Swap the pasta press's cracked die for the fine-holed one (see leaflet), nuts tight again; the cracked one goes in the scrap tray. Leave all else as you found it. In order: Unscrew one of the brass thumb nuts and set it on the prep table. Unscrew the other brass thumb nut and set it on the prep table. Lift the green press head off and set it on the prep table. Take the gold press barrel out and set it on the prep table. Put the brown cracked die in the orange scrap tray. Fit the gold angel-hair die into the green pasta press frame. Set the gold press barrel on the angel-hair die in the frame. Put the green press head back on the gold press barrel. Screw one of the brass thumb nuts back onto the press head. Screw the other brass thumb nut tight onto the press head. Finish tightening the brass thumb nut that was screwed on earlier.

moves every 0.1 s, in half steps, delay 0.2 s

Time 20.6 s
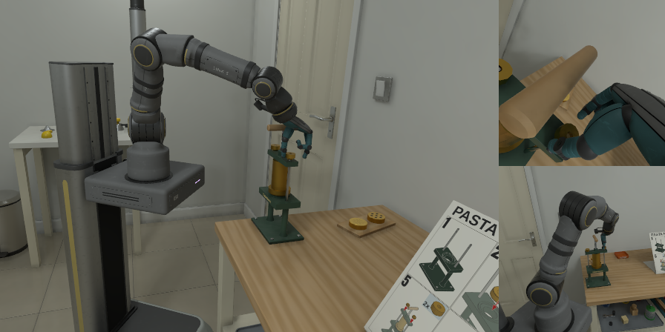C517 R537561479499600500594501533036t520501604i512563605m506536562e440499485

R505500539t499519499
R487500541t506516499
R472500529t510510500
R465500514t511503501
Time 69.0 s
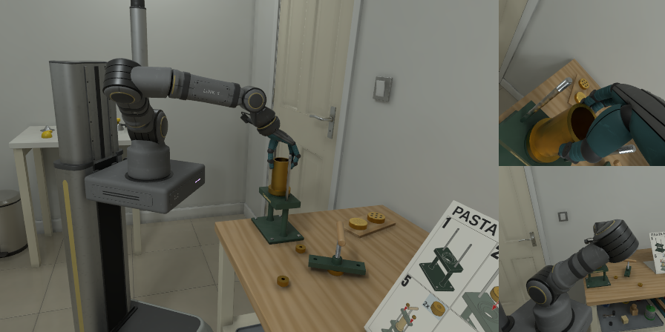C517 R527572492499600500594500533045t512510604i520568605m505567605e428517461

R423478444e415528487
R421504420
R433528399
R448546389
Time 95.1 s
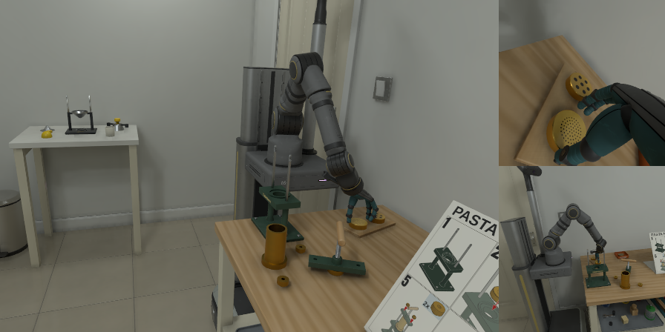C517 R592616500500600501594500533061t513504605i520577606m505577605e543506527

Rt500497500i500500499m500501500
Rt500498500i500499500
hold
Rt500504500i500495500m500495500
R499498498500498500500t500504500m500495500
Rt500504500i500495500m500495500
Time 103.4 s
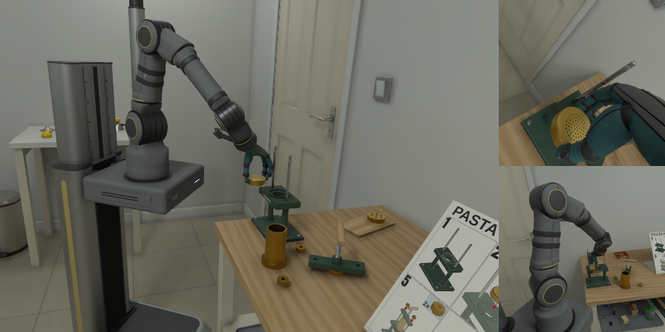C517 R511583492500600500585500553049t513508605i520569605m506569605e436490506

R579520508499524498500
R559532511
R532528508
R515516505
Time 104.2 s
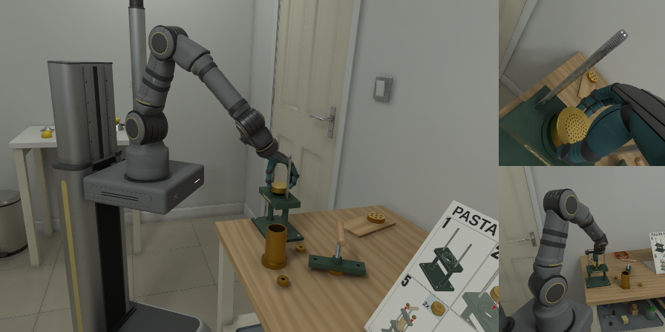C517 R527588492500600500595500532049t513508605i520569605m506569605e445493502

R499506498
R499512498501498502500
R499518498
R499516498
R500510500
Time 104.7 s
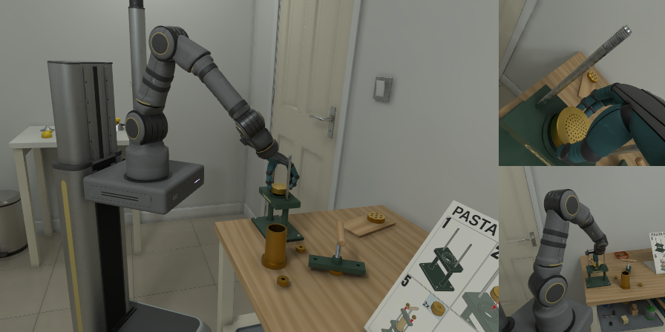C517 R527589492500600500595500532049t513508605i520569605m506569605e446494501

R500504500
hold
hold
R500502500t500511499i499494499m500495499
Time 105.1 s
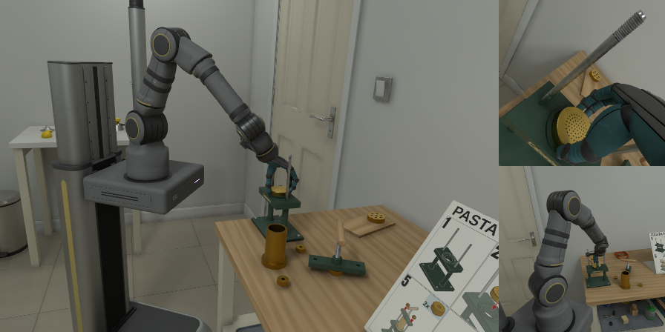C517 R527591491500600500594500533049t513507605i520569605m506569605e447494500

R500502500500498500500t500501500i500500501m500499500
Rt500499500i500501500m500501500
R500502500500500500500t500499500i500502500m500502500
Rt500498500i500502500m500502500
R500496500t500498500i500503500m500503500
R499474498t500492500i500508500m500510500
R494450496t500493500i500508500m500512500
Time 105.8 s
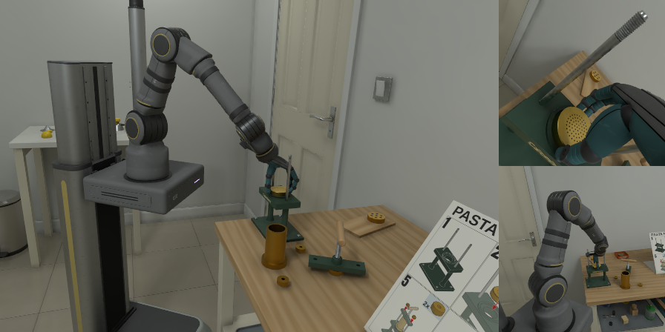C517 R527592492500600500594500533054t513505605i520572605m505571605e447494500

R466438480m500507500
R432444463t500499500m500501500
R410462436
R406482414
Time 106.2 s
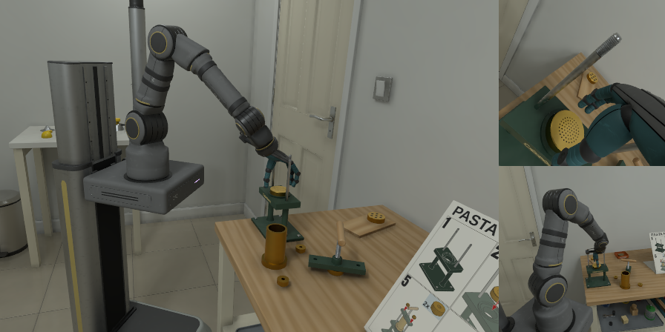C517 R526586491500600500594500533071t513498605i520580606m505582605e443493503

R432500392
R468514378
R510522371
R540528373
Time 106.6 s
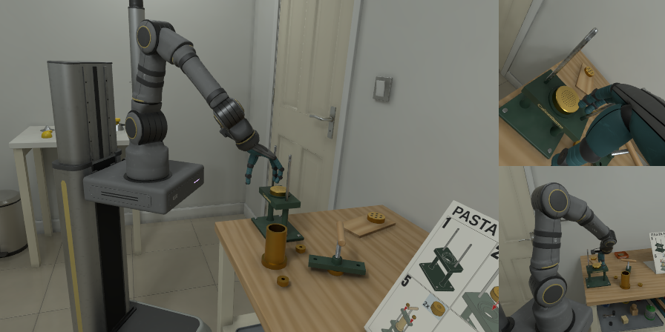C517 R512581479500600500594500533070t513498605i520580606m505581605e436490505

R557534378
R561542385
R549550411
R534554439
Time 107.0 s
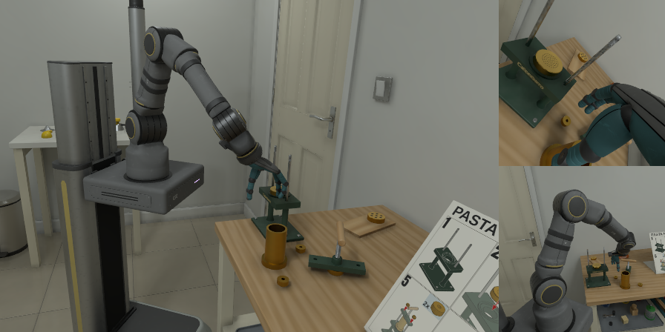C517 R516585459499600501594500534070t513498605i520580606m505581605e445496492

R518540468
R508522487
R502508495
hold
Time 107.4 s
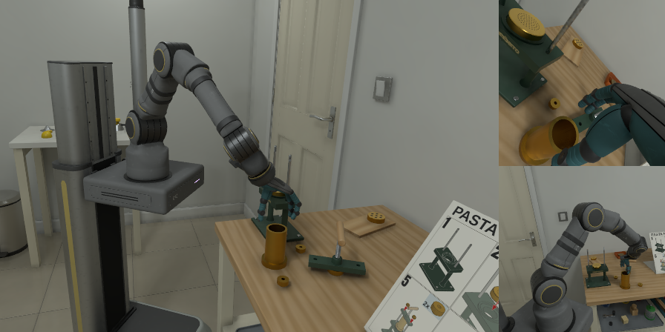C517 R523593447499600501594500533070t513498605i520580606m505581605e453505482

hold
hold
R501522502t500504500i500496500m500495500
R501542504
R501558502t500504500i500496500m500495500
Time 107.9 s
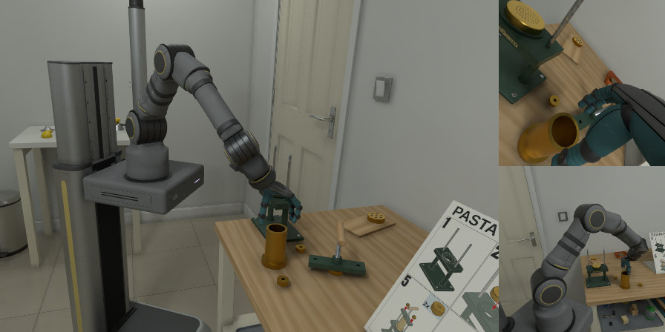C517 R523594446500600500594500533070t513498605i520580606m505581605e453505482

R501556502t499504500i500496500m500495500
R498540501t499504500i500496500m500495500
Rt500504500i500496500m500495500
R500508500t500504500i500496500m500495500
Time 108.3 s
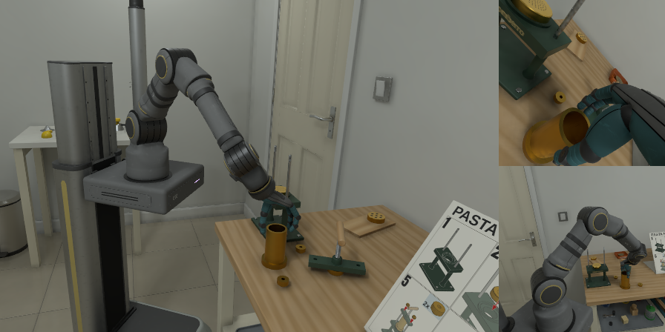C517 R523602447500600500594500533060t513503605i520575606m505575605e455508479

Rt500504500i500496500m500495500
Rt500504500i500496500m500499500
Rt500504500i500495500m500501500
Rt500499500i500499500
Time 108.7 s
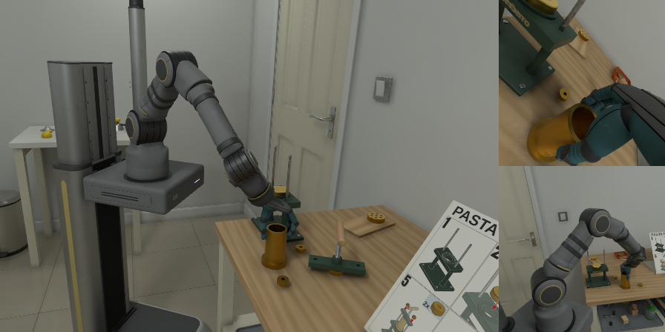C517 R523604447500600500594500533049t513508605i520569606m505569605e455509478

Rt500509499i499496499m500494499
Rt501520497i499491499m500489498
Rt502528494i499487498m500486497
hold
Rt503528494i499484498m500485497
R500486500m499485496
R497462503
R488434513
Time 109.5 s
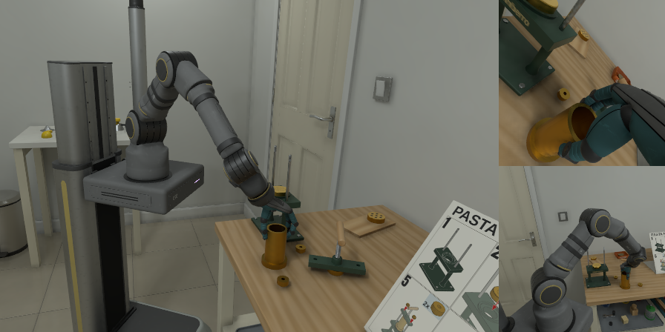C517 R523604447500600500594500533045t512510604i521567605m506568605e455509478

R475406530
R460392550
R453390565
R453392576
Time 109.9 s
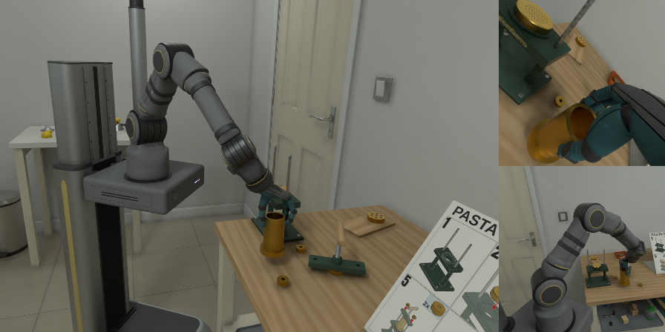C517 R520595449500600500594500533045t513510605i521567606m505567605e452505482

R460396584
R472400590
R488406599
R507418606
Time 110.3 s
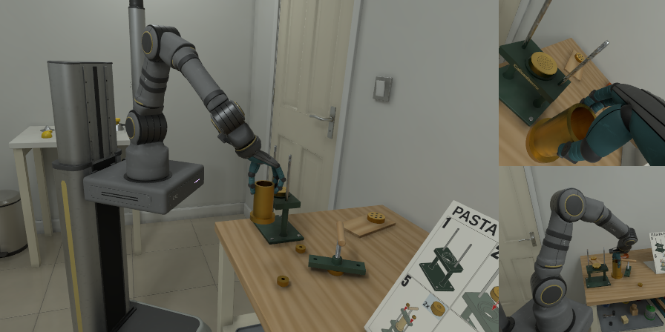C517 R513578461500600500594500533045t513510605i521567606m505567605e442494495

R527436613
R548456612
R569476601
R575498580
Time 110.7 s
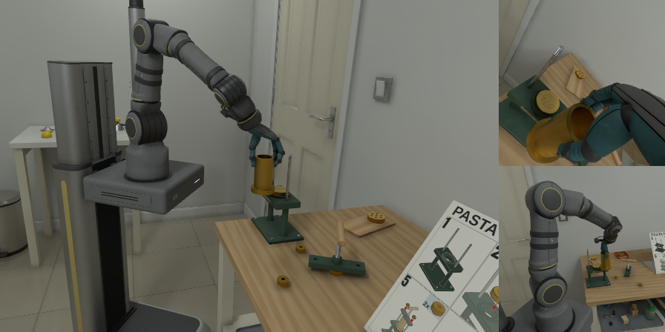C517 R515566478500600500594500533045t513510605i521567606m505567605e433489508

R565520551
R542526528
R520520510
Rt501529493m501486496
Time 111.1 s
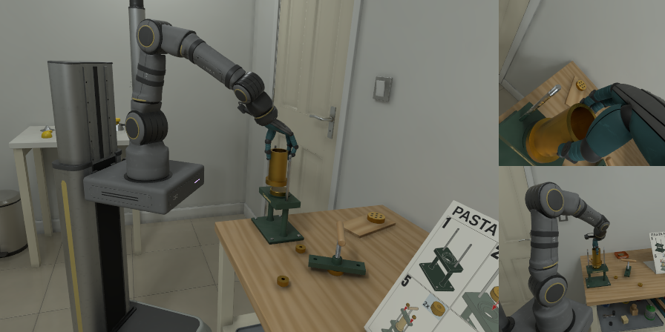C517 R525567491499600500594501533045t513510605i521567606m505567605e435490509

R502500499
hold
hold
hold
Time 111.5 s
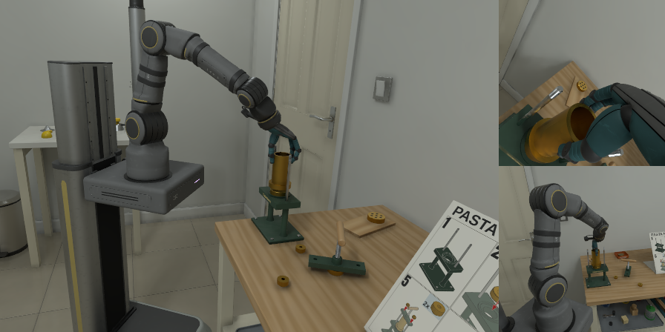C517 R527569492500600500594500533045t513510605i521567606m506567605e437490507

R499496498500502500500
R499500498
R499506498
R499512498
R499514498
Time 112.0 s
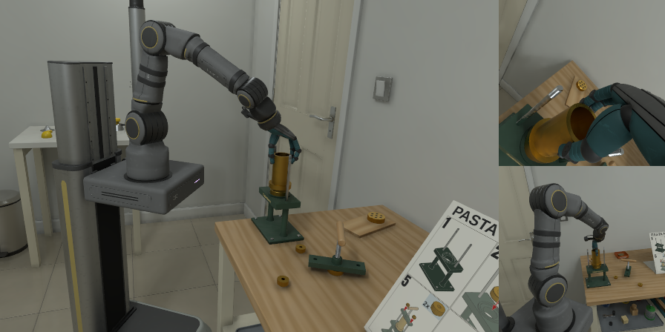C517 R527569492500600500595500533045t512510605i521567606m506567605e437490507

R499512498
R499512498
R499508498
hold
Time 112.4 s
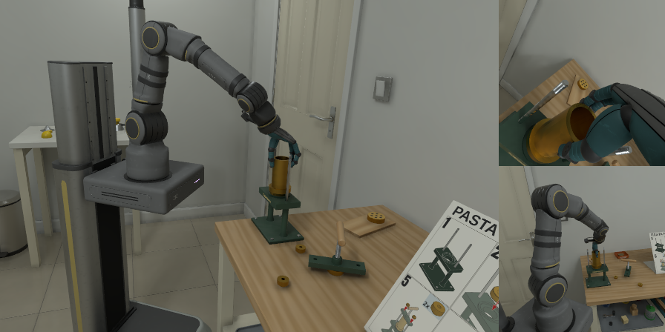C517 R527572492500600500595500532045t512510605i521567606m506567605e438491507

Rt503529493i497486497
hold
hold
R500502500500498500500t502515498i499492499m499493498
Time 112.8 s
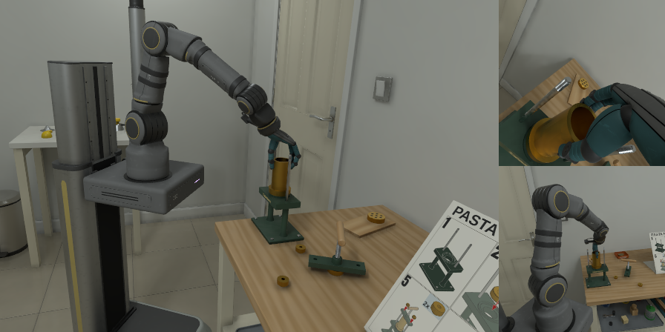C517 R527573492500600500595500533045t512510605i520567605m506567605e439491506

Rt499500500i501500500m500499500
Rt500499500i501501500m500501500
R499502498500502500500t500499500i500502500m501502500
Rt500499500i500502500m501502500
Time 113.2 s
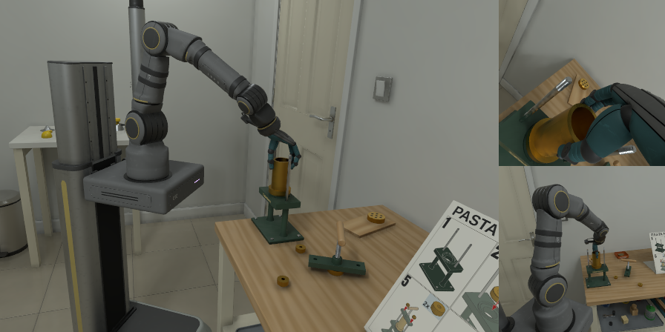C517 R527573492500600500594500533047t513508605i520568605m506568605e439491506

R499496498t500498500i500503500m500502500
R500474500t500493500i500507500m500508500
R497448497t500493500i500507500m499509500
R480426490t500495500m499506500
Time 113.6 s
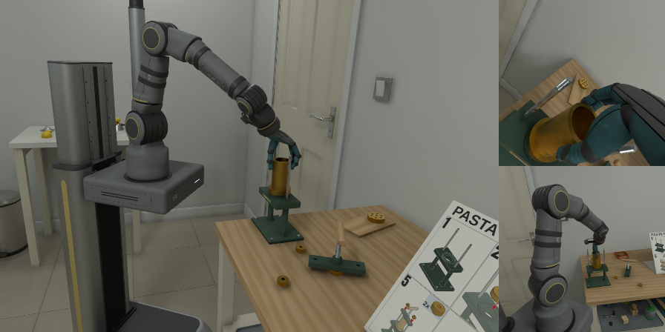C517 R527573491500600500595500532052t512506605i521571605m506571605e439491506

R466420476499502498500t500499500
R488438449501508496500
R529466424501516491500
R562498406502524489500
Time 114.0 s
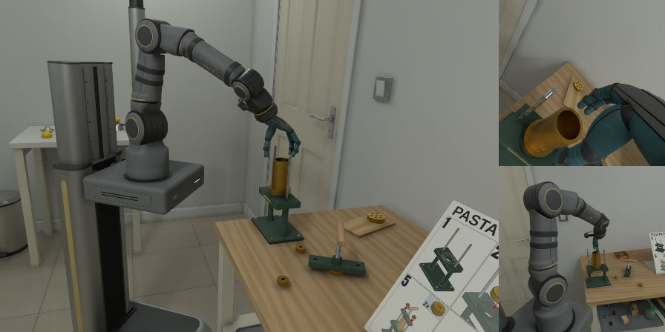C517 R524562489501600500595499532065t512500605i521577605m505578605e434490509

R579520398501532485500
R580538396500536483500
R578550396502540480500
R574558398501538478500
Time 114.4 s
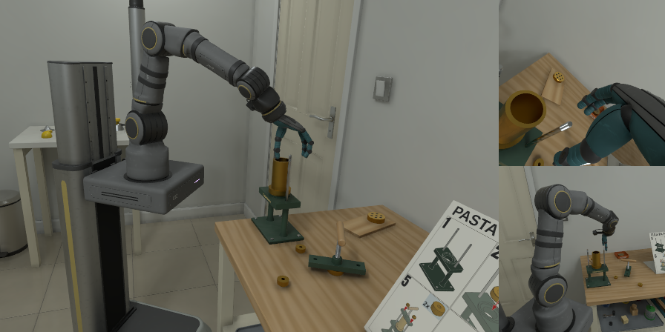C517 R533561475507600500598493519064t512501605i521577605m505578605e439491505

R572564398500536481500
R571570401498532484500
R570574403499530485500
R569578406499526485500
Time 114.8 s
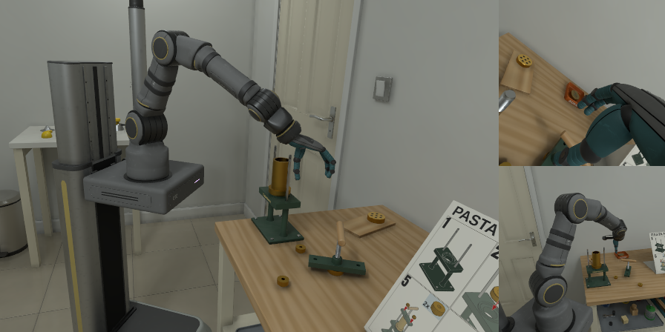C517 R546570459517599499599483499064t512501605i521577605m505578605e449497495

R564578412500522487500
R552574431499516490500
R536564451500512494500
R520544474
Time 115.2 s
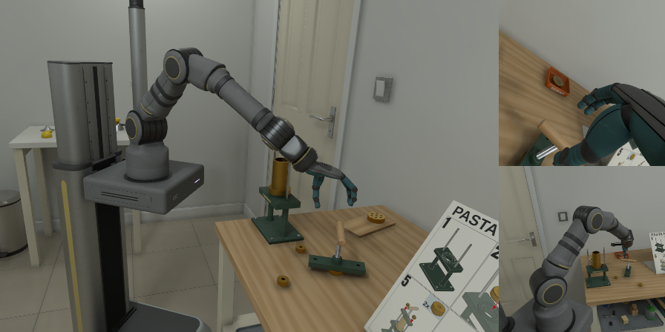C517 R557582444523597496596477485064t512501605i521577605m505578605e459507485

R511524488
hold
hold
hold
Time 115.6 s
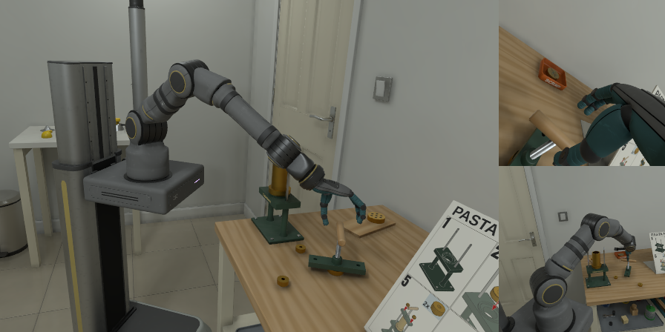C517 R560589440525597496595475482064t512501605i521577605m505578605e463515480

hold
R500518500499500498500t500504500i499495500m500495500
R500534500499498498500
R500546500t500504500i500495500m500495500
R499544498t500504500i500495500m500495500
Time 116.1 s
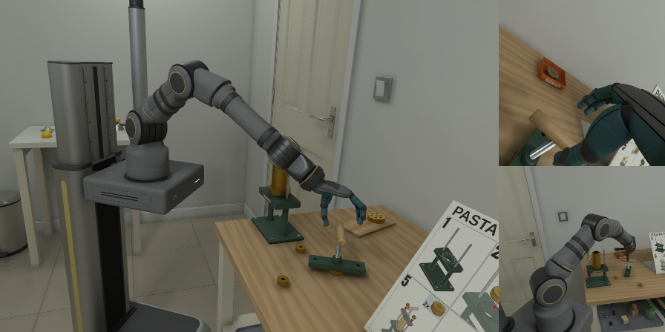C517 R560590440525597495595474482062t512502605i520576605m505577605e463516479

R500530500t500504500i500495500m500495500
R500516500t500504500i500495500m500495500
Rt500504500i500495500m500495500
Rt500504500i500495500m500495500
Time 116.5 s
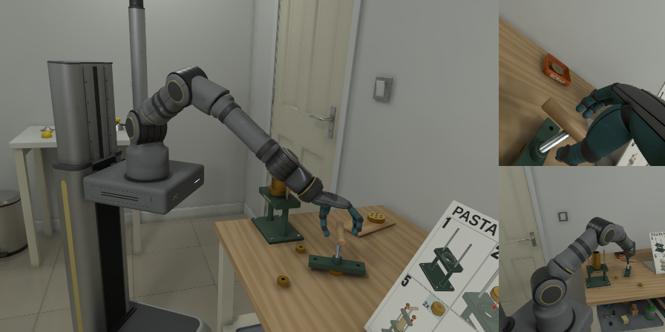C517 R560597440526597495595474482051t513507605i520569605m505570605e462519475

Rt500504500i500495500m500495500
R500500500t500504500i500495500m500495500
Rt500504500i500495500m500495500
Rt500505500i500495500m500495500
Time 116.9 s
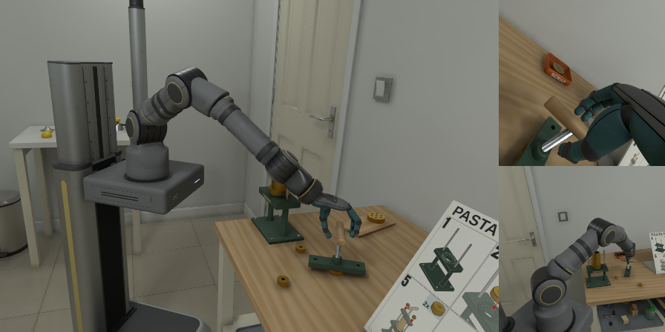C517 R560598440526597495595474482040t513511605i520563605m505564605e462520474

Rt500505500i500495500m500495500
Rt500505500i500495500m500495500
Rt500505500i500495500m500495500
Rt500505500i500495500m500495500
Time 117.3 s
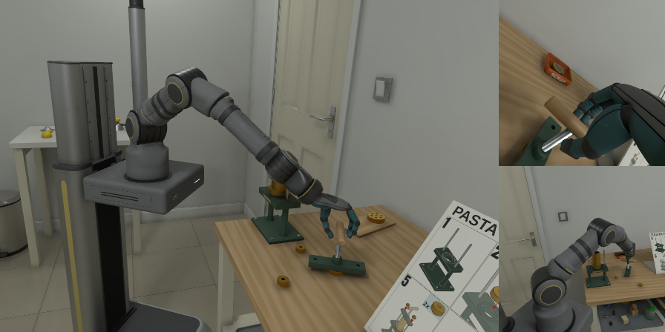C517 R560598440526597495595474482028t513516605i520557605m505558605e462520474

Rt500506500i500495500m500495500
Rt500506500i500499500m500495500
Rt500505500m500494500
Rt500502499i500498499m500499499
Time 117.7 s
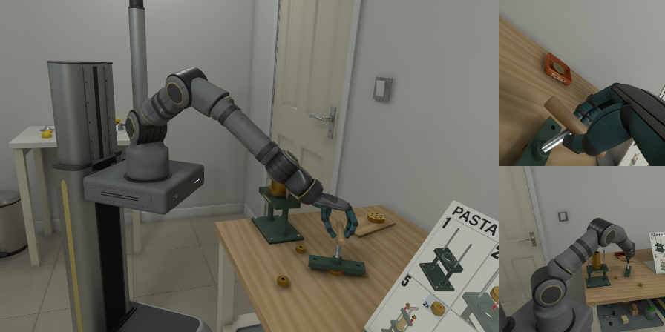C517 R560598440526597495595474482017t513522605i520552606m505552606e462520474

Rt501508497i499494498m500496497
Rt501515495i499491498m500492496
Rt502519493i498490497m500490495
hold
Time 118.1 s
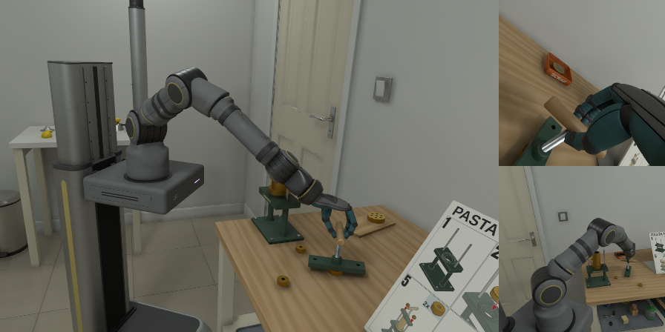C517 R560598440526597495595474482012t513525604i520550605m505550605e462520474

Rm499491496
hold
Ri499491497
hold
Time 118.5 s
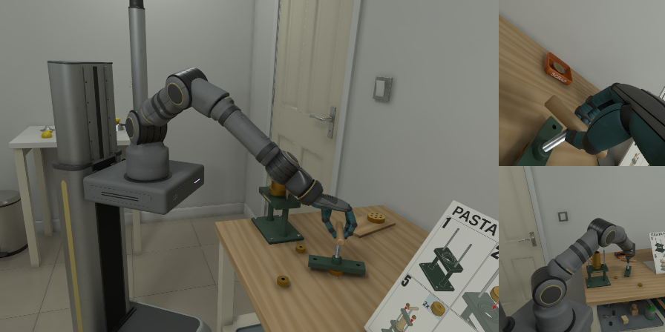C517 R560598440526597495595474482010t513527604i519549605m506549605e462520474

R498492501
hold
hold
hold
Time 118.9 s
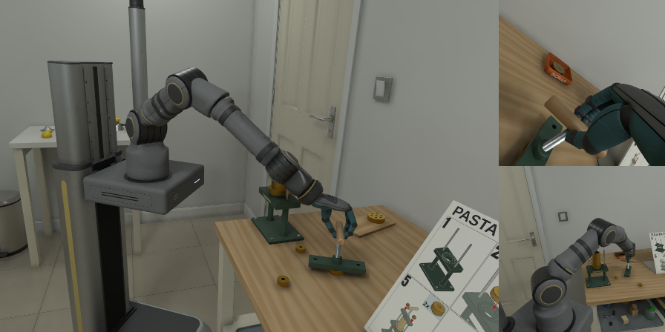C517 R561598440526597495595474482010t513527604i520549605m506549605e462520474

hold
R499468503500502500500
R498438507500506500500
R499404526500516500500
